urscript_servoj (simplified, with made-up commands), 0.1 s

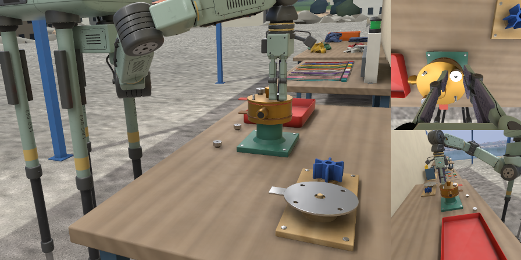R joints 57 115 -76 98 -63 99 46, 698 -22 164, 0 0 -100, 0 -100 0, 33. Torso joints 581. Base. Camera 901 -967 350, -41 86 -29, 91 42 -5
servoj([0.9978, 2.0027, -1.3301, 1.7070, -1.1023, 1.7320, 0.7955])
rq_move(185)
set_torso([0.581])
set_base([0.000, 0.000, 0.0000])

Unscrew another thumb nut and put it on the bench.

servoj([1.0006, 2.0085, -1.3349, 1.7070, -1.0963, 1.7250, 1.3150])
